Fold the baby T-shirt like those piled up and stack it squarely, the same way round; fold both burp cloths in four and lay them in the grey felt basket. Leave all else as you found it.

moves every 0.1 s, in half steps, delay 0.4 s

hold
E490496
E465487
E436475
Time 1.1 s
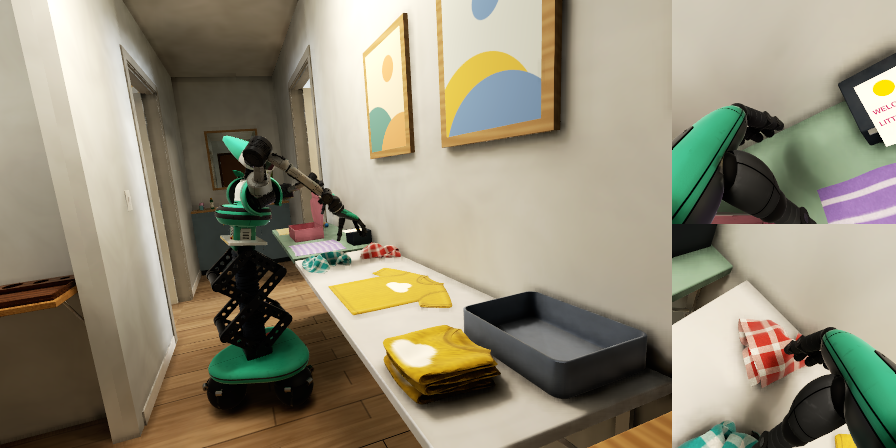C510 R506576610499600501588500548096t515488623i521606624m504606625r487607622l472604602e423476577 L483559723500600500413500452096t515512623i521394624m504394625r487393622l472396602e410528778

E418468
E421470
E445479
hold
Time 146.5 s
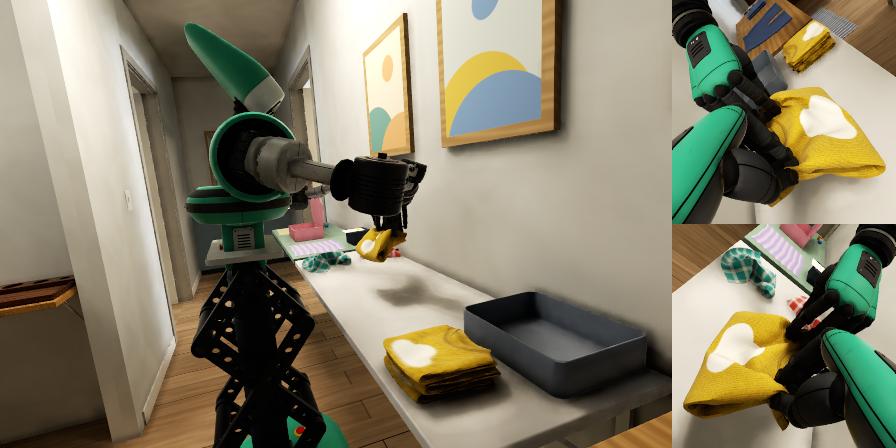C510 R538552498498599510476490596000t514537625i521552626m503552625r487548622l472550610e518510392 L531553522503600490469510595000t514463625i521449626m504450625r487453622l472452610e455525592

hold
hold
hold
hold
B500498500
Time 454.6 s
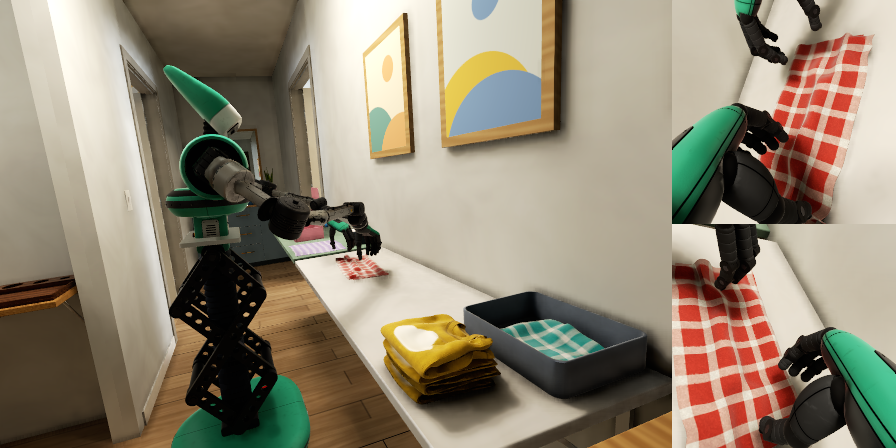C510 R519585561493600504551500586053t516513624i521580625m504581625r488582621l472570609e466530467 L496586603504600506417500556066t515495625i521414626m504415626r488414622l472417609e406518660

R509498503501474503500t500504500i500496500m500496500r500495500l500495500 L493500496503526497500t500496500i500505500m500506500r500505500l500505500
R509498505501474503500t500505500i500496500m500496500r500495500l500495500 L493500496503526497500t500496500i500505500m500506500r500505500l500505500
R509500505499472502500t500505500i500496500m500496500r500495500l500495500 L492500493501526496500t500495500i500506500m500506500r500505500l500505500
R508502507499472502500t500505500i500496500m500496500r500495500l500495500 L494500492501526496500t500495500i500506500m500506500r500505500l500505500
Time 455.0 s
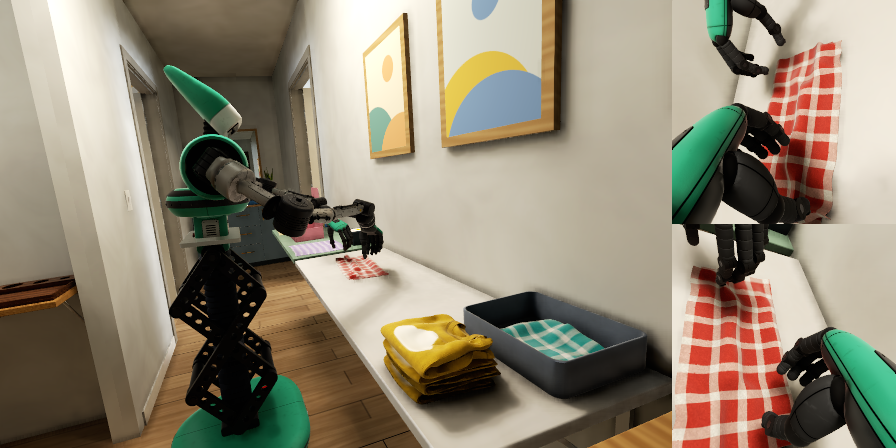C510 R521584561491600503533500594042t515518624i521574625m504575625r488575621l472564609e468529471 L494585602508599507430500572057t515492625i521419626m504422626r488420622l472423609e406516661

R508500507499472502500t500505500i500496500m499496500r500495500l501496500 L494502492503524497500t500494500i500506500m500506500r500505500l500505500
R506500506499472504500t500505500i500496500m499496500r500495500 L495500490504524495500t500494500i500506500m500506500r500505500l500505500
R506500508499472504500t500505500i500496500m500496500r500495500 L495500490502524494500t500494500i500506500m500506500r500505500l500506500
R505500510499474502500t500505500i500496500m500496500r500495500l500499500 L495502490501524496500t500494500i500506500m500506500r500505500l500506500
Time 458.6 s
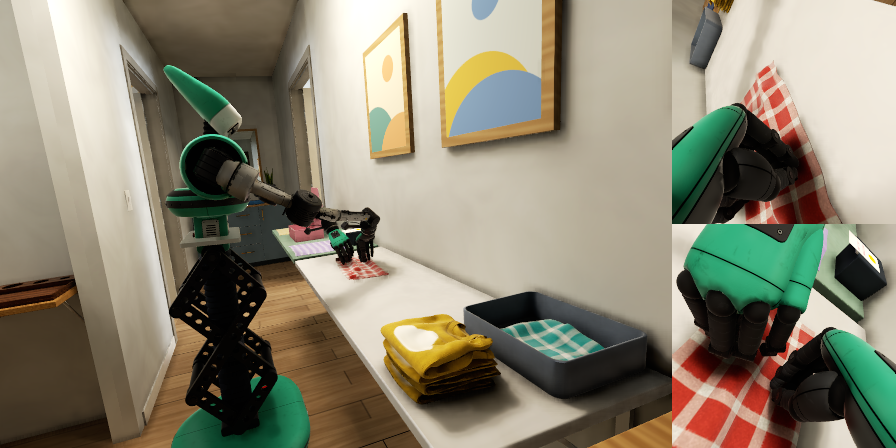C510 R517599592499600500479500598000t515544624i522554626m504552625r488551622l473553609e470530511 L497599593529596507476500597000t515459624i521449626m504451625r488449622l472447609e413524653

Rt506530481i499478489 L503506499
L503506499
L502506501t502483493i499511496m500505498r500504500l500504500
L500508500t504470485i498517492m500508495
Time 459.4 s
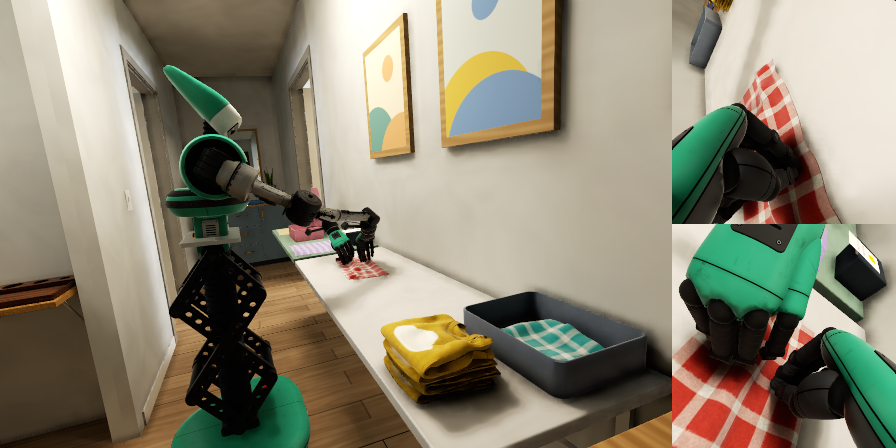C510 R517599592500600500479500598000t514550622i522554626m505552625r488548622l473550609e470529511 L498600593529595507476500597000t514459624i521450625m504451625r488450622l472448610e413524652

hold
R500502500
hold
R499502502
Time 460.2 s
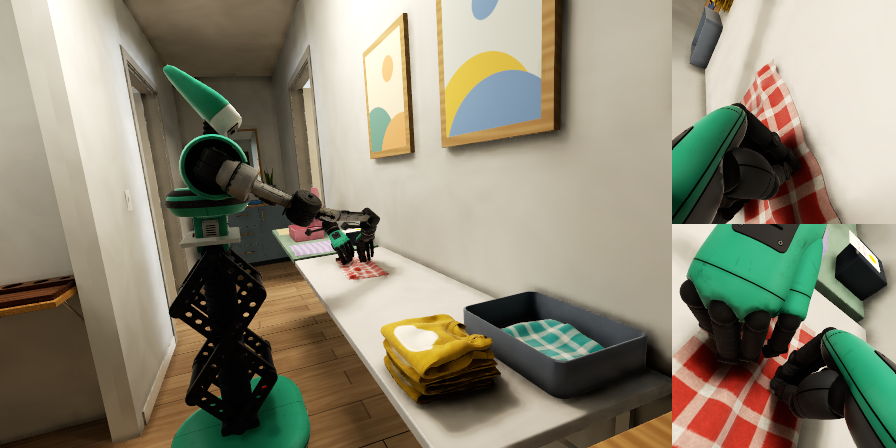C510 R517599592500600500479500598000t514550622i522554626m505552625r488548622l473550609e470530511 L498600592529595507476500597000t513453622i522452625m502453624r488453622l472451609e413525652

hold
Lm503509495
hold
hold
R502502501 Lt507470482i497520489m503510495
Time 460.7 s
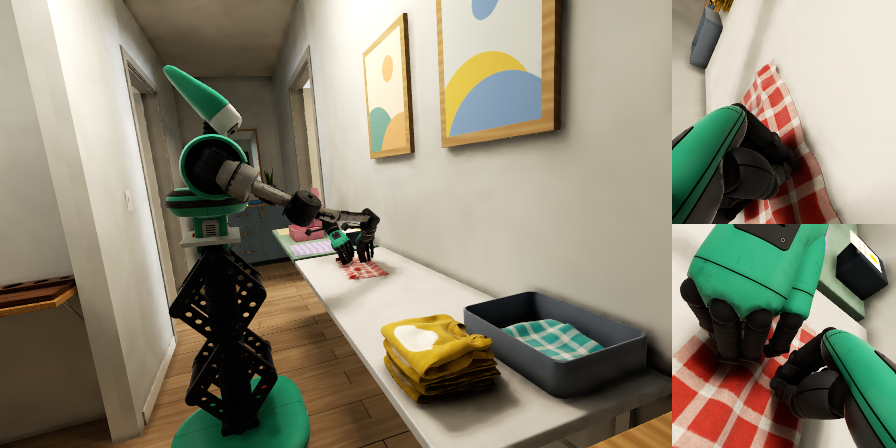C510 R517600592500600500479500598000t514550622i522554626m505552625r488548622l473550609e470530511 L498600592529595507476500597000t513452622i522452625m502452624r488453622l472451609e413525652

R504502501
R506502502 L499506504
R508502501 L499506504i497519490
R510502501
R509502503
R508504503
R508504503
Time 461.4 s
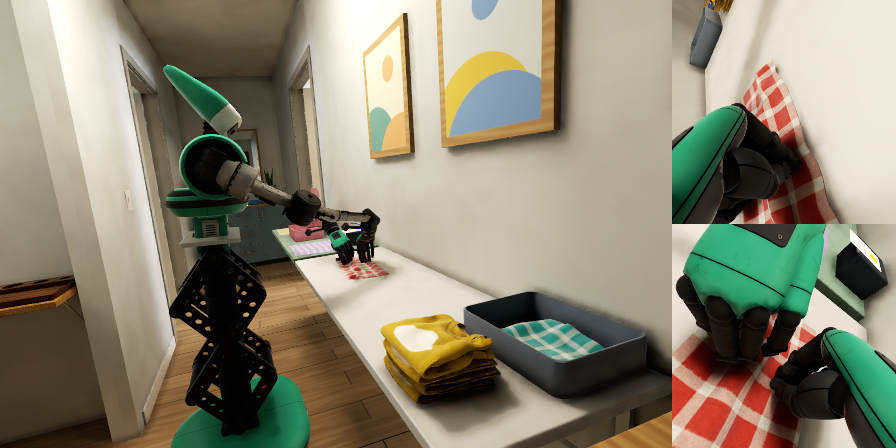C510 R518600592500600500479500598000t514550622i522554626m505552625r488548622l473550609e470529513 L498600592529595507476500597000t512452621i521453624m502452625r488453622l472451609e413525652

R508502503
R506504500
R504504499 Li497519490
hold
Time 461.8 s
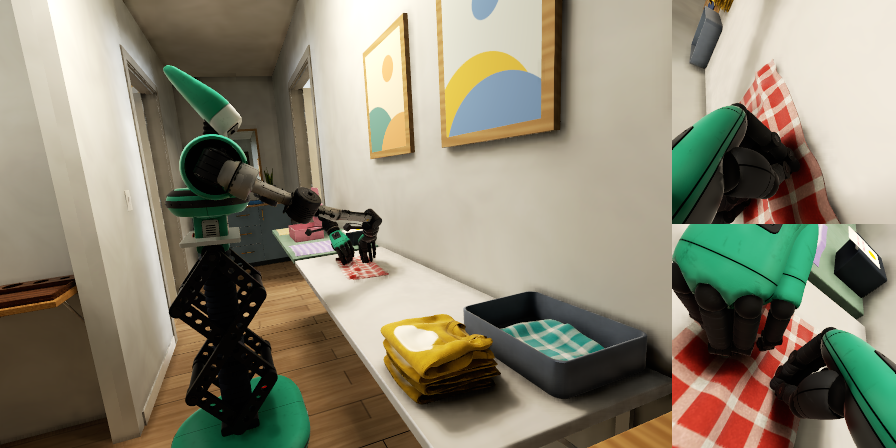C510 R520601592499600500479500598000t514550622i522554626m505552625r488548622l473550609e470528516 L498600592529595507476500597000t513451621i522453625m502452625r488453622l472451609e413525652

hold
hold
hold
hold
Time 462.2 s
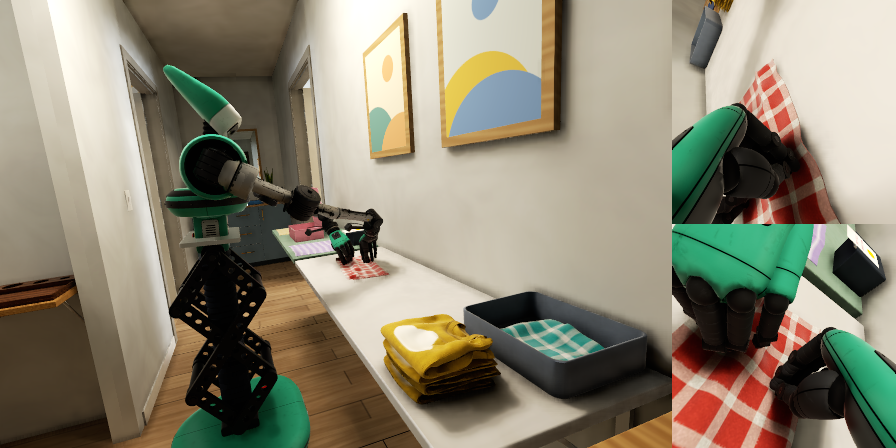C510 R521601593499600500479500598000t514551622i522554625m505552625r488548622l473550609e469526519 L498600593529595507476500597000t513451621i521453624m502452625r488453622l472451609e413525652

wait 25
R502486501 L499488502
R500472500 L499472502
R498464499 L499462502
R499466497 L498466499
R498478499 L498478499
Lt503498500i499502499m502500499r500496500l500496500
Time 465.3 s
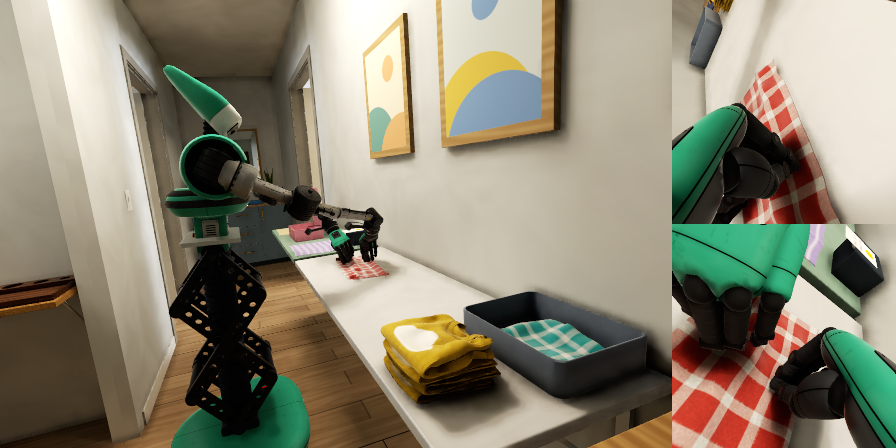C510 R521599593500600500479500598000t514551622i522554625m505552625r488548622l473550609e470526518 L498599593529596507476500597000t512451621i521453625m502452625r488453622l472451609e413524652

Rt505527484i498481491r500503500l500503500 Lt502501500i501500500m502499500
Rt503519489i499486494m499494497 Lt502501500i501500500m501499500
R500500500t502511494i500490497m499496499 Lt501500499
Rt501506496i500493498m499498500 Lt500500499
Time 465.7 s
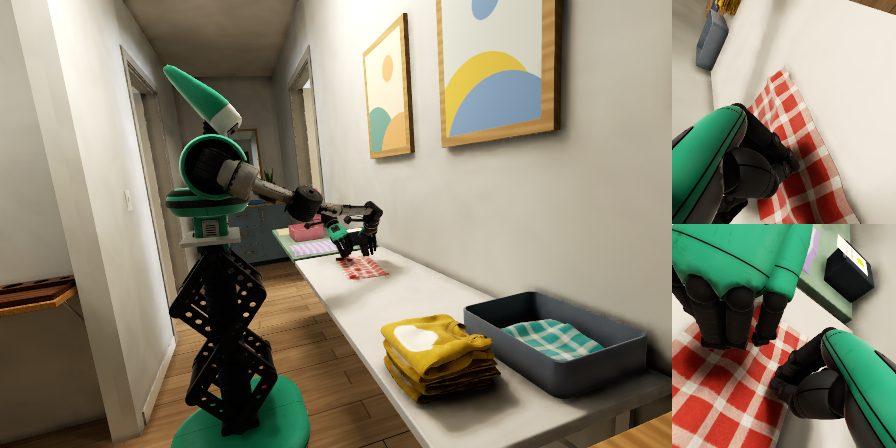C510 R521593593500600500479500598000t514551622i522554625m505552625r488548622l473550609e471526513 L498593593529595507476500597000t512451621i521453625m502452625r488453622l472451609e412521654

R501496496t500493500i499503500m500507501r499509501l498508502 L494494504499496502500t500506501i500497501m499495501r499495500l499495500
R500494494t499473503i501519502m499523503r499522502l498518503 L489490509498490506500t500516502i500487502m498486502r499486501l498489500
R499492491t499459502i500531501m498533502r500532500l499526501 L482486515495484509500t500523501i501482501m499484501r500483500l500484500
R497490489t500464501i500523500m501521500l501524499 L475482517494478511500t500518501i500484501m500484500l501488500
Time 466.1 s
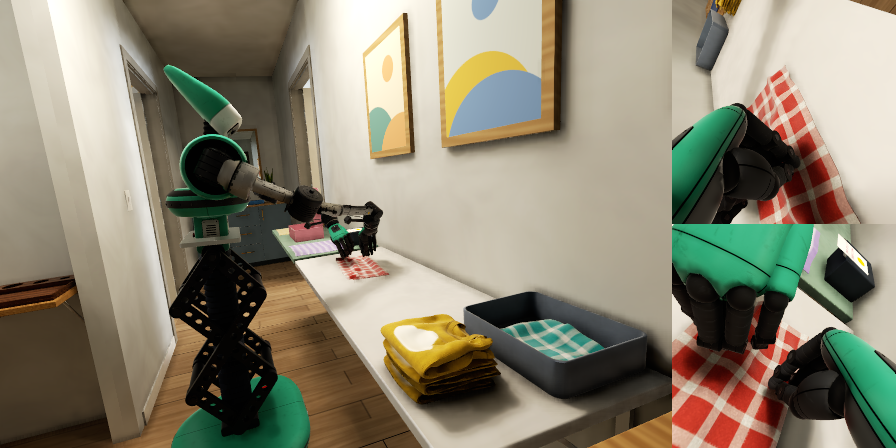C510 R521593593500600500479500598000t514551621i524554626m503551625r488551622l473553609e471526513 L498593593529596507476500597000t513453622i523450626m503450625r488449622l472447609e412521654

R497490489i498516498m502514498l501516498 L473480518496476511500i499488499m501491499r500493499l501492500
R496490486t501493500r500505499l502509498 L473482518496476511500t501503501i499495499l501496500
R496492488i499504499 L475482519494476511500i499499498
R496494488498500499500 L477482520495476509500i499501499m501500500
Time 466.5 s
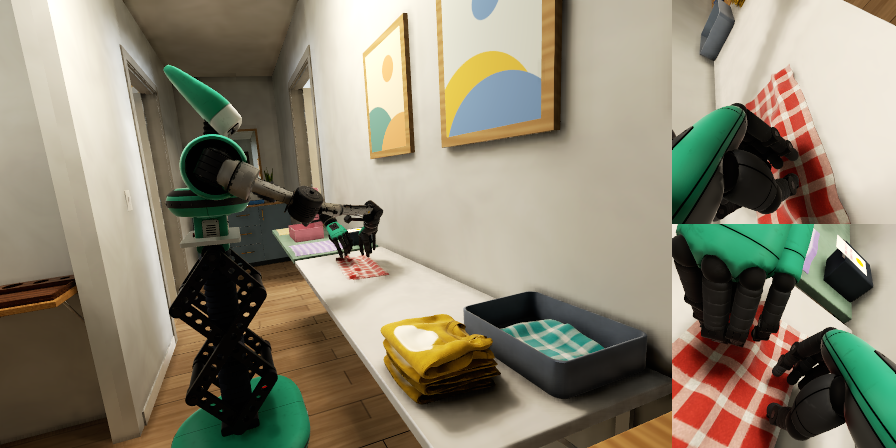C510 R521592591500600500479500598042t513520624i524577628m501578628r487577623l471575612e472527511 L495590595523597507467501594019t513471623i523437628m502437626r487435622l471434610e410520656

R495496490 L475486517495476509500e477482518
R494496492t501501501i499499500m500499500 L475486517495476509500t501499500i499501499
R492498493 L475486517496476507500
R491500490t501501500 L475488517496476507500m500501500
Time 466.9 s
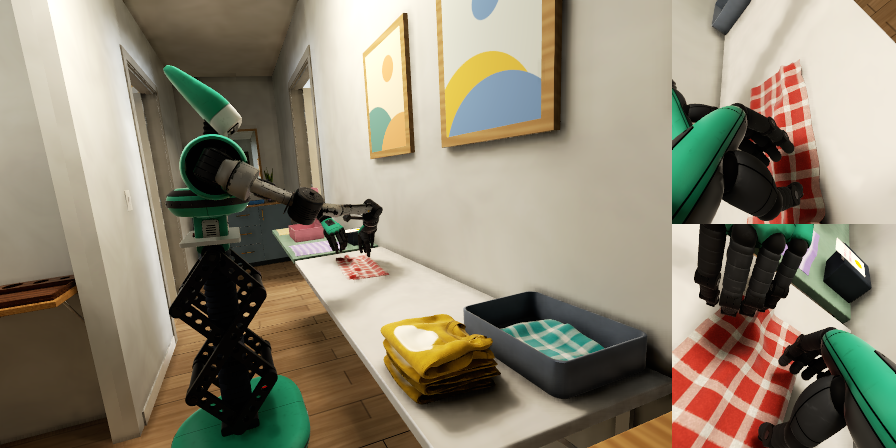C510 R520590589500600500479500598064t514507624i522586626m504586626r487585622l473587609e472528507 L489586599514599507450501587032t514477624i522430626m503430626r487430621l473429609e405517661

R491502490 L473490516496476507500
R490502492 L473490516496476505500
R490502492 L476490515494476504500
R488502492 L476492515494474504500
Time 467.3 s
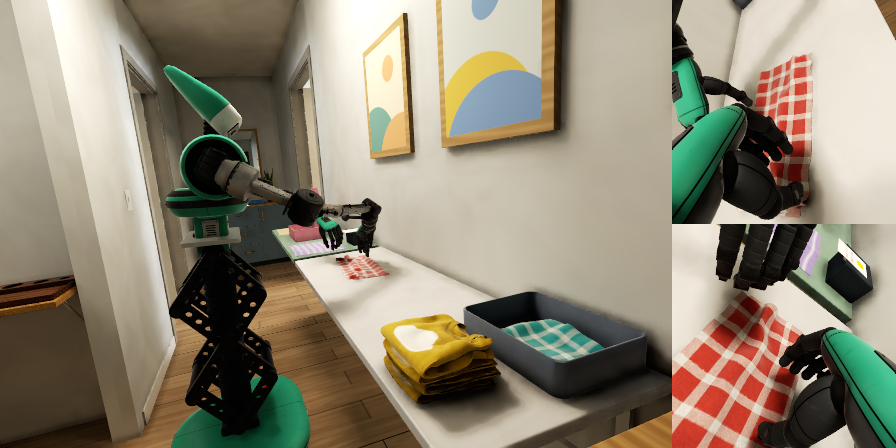C510 R519589587500600499479501598063t515508625i521586626m504585626r487586622l473588609e473528503 L483584603508600506435500576031t515476624i521431625m504430626r487430621l473428609e399514665

R485506493 L475492513494474504500
R485506493 L477492513494476504500
R487504494 L481494513497480503500
R491504495 L487498508497486501500
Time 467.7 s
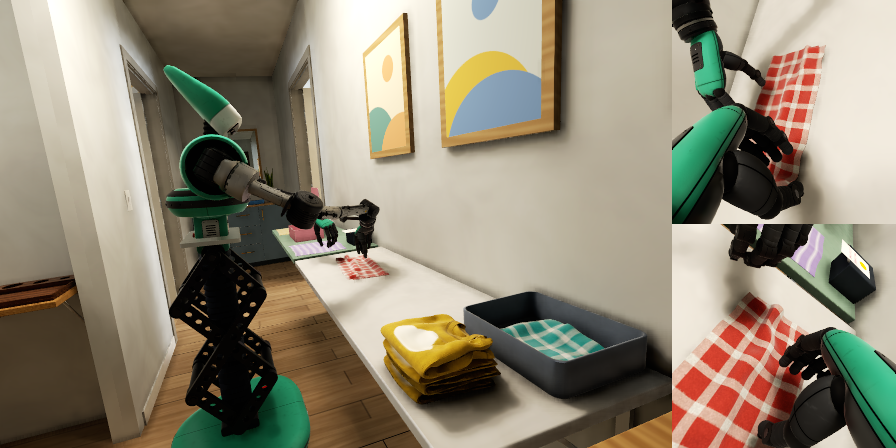C510 R517590585500600499479501598062t515508624i521586626m504585626r487586622l473588609e472530500 L477581607503600503422500563030t515476624i521431625m504431626r487430621l473428609e392512667

L492498504
L497498501500498500500
R500500500
hold
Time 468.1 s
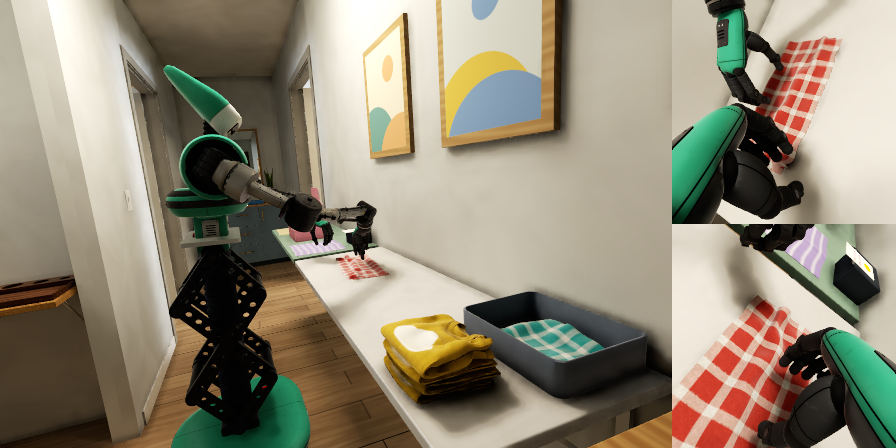C510 R514591584500600499479501598062t515508624i521586626m504585626r487586622l473588609e471531496 L473580609500600500413500548030t515476624i521431625m504431626r487430621l473428609e385511669

hold
R497504501
R493510502 L500500500
R494518500501502498500
R496522501
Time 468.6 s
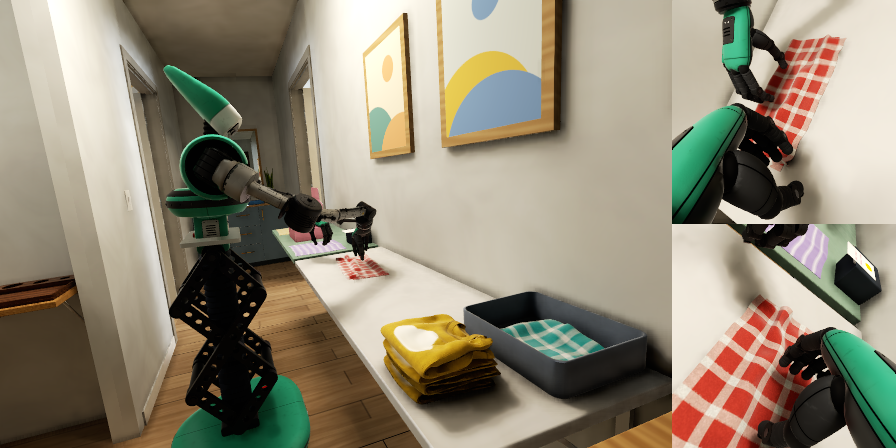C510 R514591583500600499479501598062t515508624i521586626m504585626r487586622l473588609e471532496 L472580610500600500412501547030t515476624i521431625m504431626r487430621l473428609e384510669

R498524499
R498524499
R500520500
R499512502
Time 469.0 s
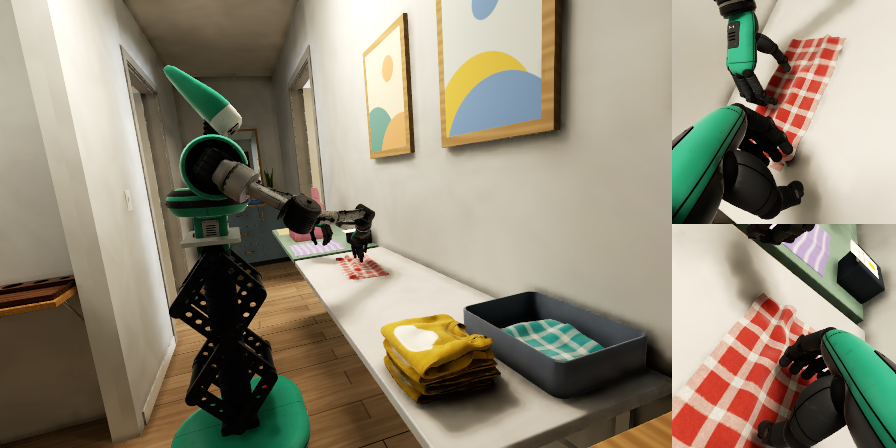C510 R513594584501600499479501598062t515508624i521586626m504585626r487586622l473588609e471533496 L472580610500600500412501547030t515476624i521431625m504431626r487430621l473428609e384510669

R500506500
hold
hold
hold
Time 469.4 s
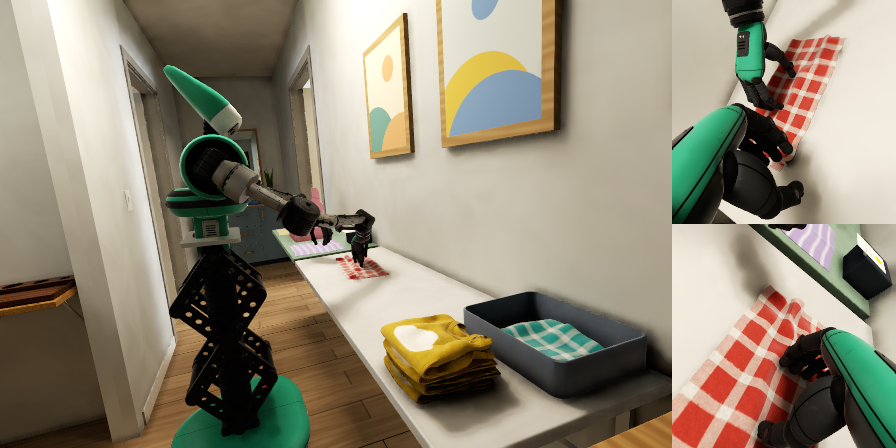C510 R512599584501600499479501598062t515508624i521586626m504585626r487586622l473588609e469534497 L472580610500600500412501547030t515476624i521431625m504431626r487430621l473428609e384511669

R500500500
R500504500
R500508500
R500508500
R500510500
R501510498499500502500m500501500
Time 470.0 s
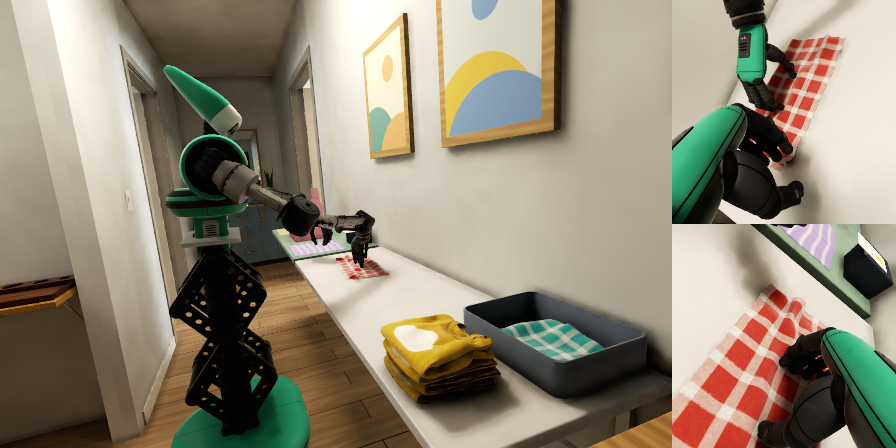C510 R512600584501600499480501598062t515508624i521586626m504585626r487586622l473588609e469535497 L472580610500600500412501547030t515476624i521431625m504431626r487430621l473428609e384511669

hold
hold
Rm500502500
Ri500501500
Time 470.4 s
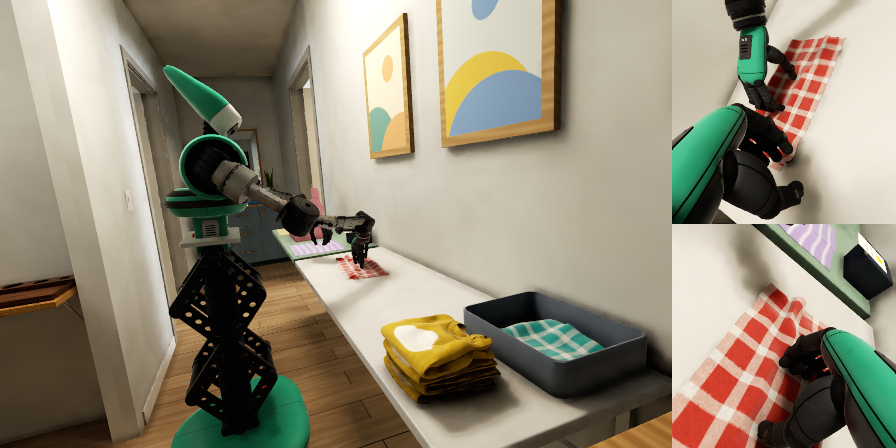C510 R512600584501600500479500598061t515508624i521585625m504584625r487586622l473588609e469535498 L472580610500600500412501547030t515476624i521431625m504431626r487430621l473428609e384510669

R499508497498500499500
R499510497500500500500
Rt499500500
Rm500502501
Ri500501500
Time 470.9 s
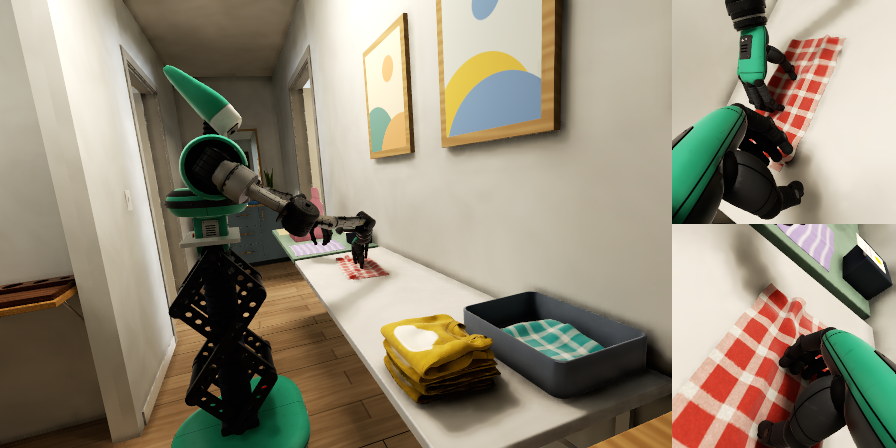C510 R512601584500600501479499598062t515508624i521585625m504585625r487586622l473588609e469535498 L472580610500600500412501547030t515476624i521431625m504431626r487430621l473428609e384511669

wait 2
Rt500507500i500494500m500495500r500494500l500495500
Rt500512500i500489500m500489500r500489500l500489500
Rt500513500i500488500m500488500r500488500l500489500
Rt500512500i500489500m500489500r500495500l500491500
Rt501513498i500493499m500497499r500496500l500496500
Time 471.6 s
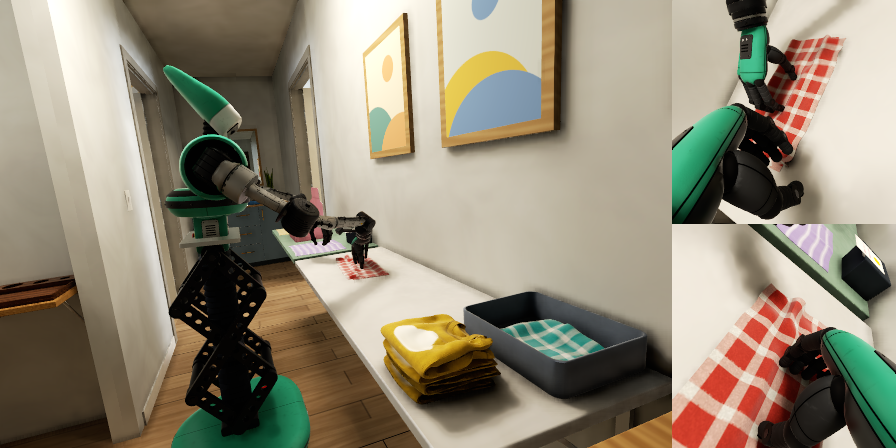C510 R512601584500600502480499598062t515508624i521585625m504585625r487585622l473587609e469535498 L472580610500600500412501547030t515476624i521431625m504431626r487430621l473428609e384511669

Rt503527493i500486497m500494498r500495500l500496500
Rt504538486i499480494m500490497r500493500l500496500
Rt503528489r500494500l500495500
Rt501510496i500491498m500493499r500494500l500494500
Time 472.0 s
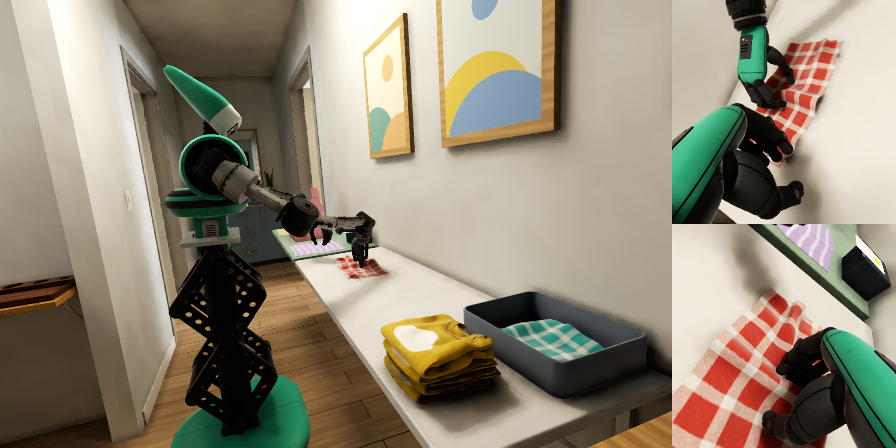C510 R512601584500600501479499598038t515520624i521573625m504572625r487574622l473574610e469535498 L472580610500600500412501547030t515476624i521431625m504431626r487430621l473428609e384511669

R499508497t500500501i500495500m500497501r500494500l500494500
Rt499495503i500497501m500499501r500495500l500494500
Rt499493504i500499501m500499501r500496500l500495500
Rt499493503m500500501r500496500
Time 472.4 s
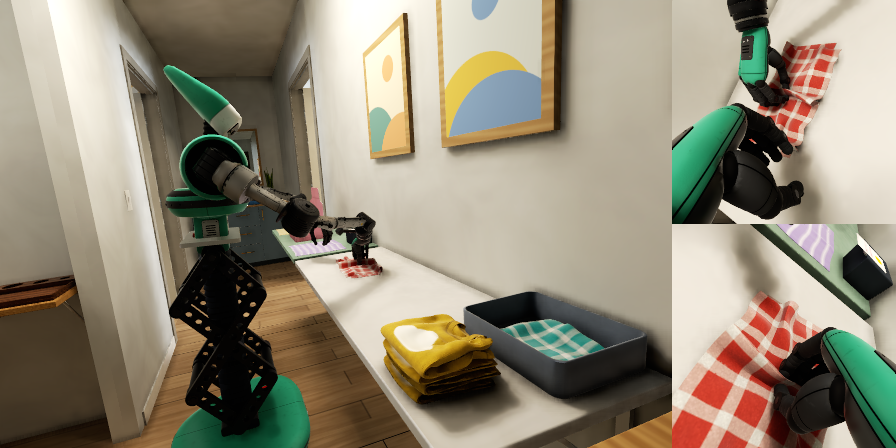C510 R512601584500600501479499598001t517546617i520560622m504563622r487567622l473569610e469535498 L472580610500600500412501547030t515476624i521431625m504431626r487430621l473428609e384511669

Rt499494502i501501501l500497500
R500512494t499494502i500502501r500497500
Rt499494502i500503502m500501501
hold
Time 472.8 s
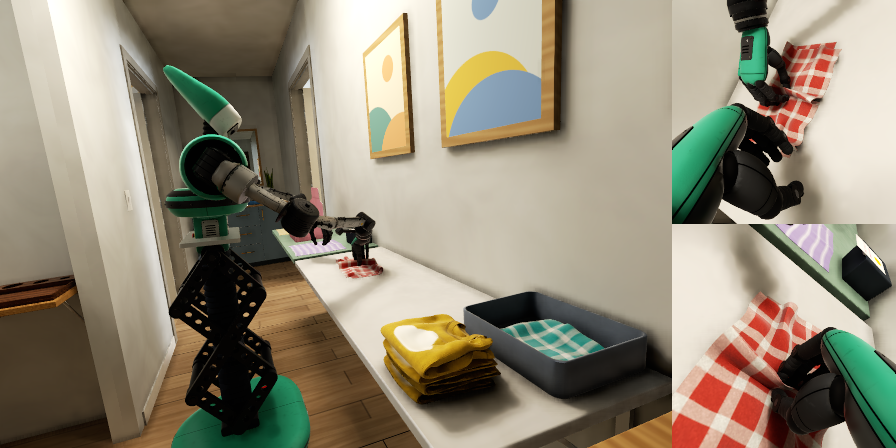C510 R512601584500600502479498598004t516540621i520558623m504561623r487561622l473562610e469535498 L472580610500600500412501547030t515476624i521431625m504431626r487430621l473428609e384510669

Rt500494502m500501501
Rl500499500
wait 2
Rt500504499i500499500m500498500
R499512496t502517494i500492497m500495498
Rt504529487i500485494m501491497r500499500
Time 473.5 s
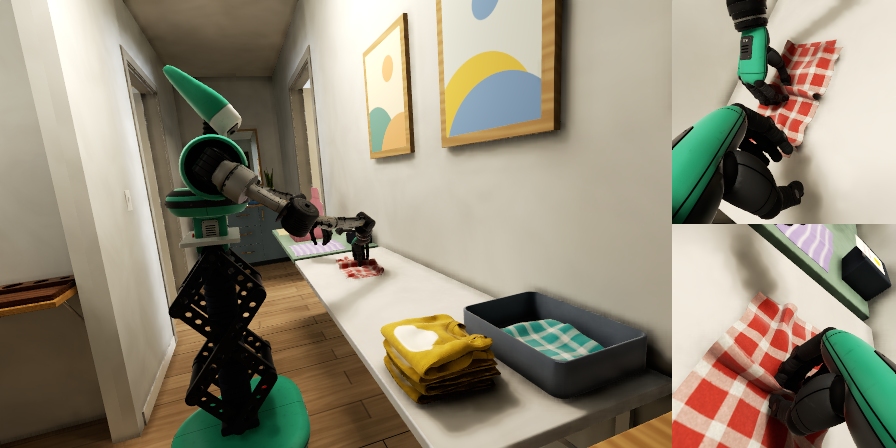C510 R512601584500600502479498598009t515536623i520558624m504561624r487557622l473559610e469535498 L472580610500600500412501547030t515476624i521431625m504431626r487430621l473428609e384511669

R501510496t504528486i500485494m501492497l500499500
Ri499485494m500492497r500498500
Rt503527485i498484493m500491497r500497500l500498500
Rt503527485i498483493l500498500
R499510496i499482493m501491497r501497499l500498500
